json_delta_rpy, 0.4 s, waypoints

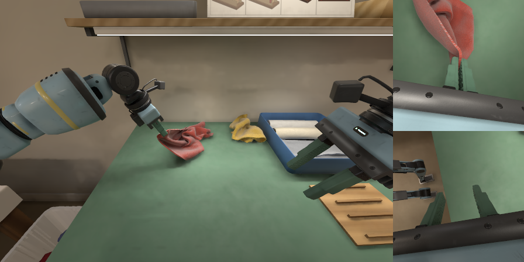R 412 -195 216, 7 50 -87, 100 -1 8, 51. L 659 117 152, 24 -34 -91, -83 -56 -1, 4. Base. Head 0 33. Camera 233 0 431, 84 0 -54, 0 -100 0

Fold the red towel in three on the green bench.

{"right": {"position": {"x": 10.0, "y": 6.0, "z": 6.0}, "rotation": {"roll": 7.0, "pitch": 0.4, "yaw": 0.4}}, "left": {"position": {"x": -30.0, "y": 0.0, "z": 40.0}, "rotation": {"roll": -0.3, "pitch": -0.1, "yaw": -6.3}, "grip": 0.04}, "base": {"forward": 0.8, "left": 0.0, "turn_left": 0.0}}
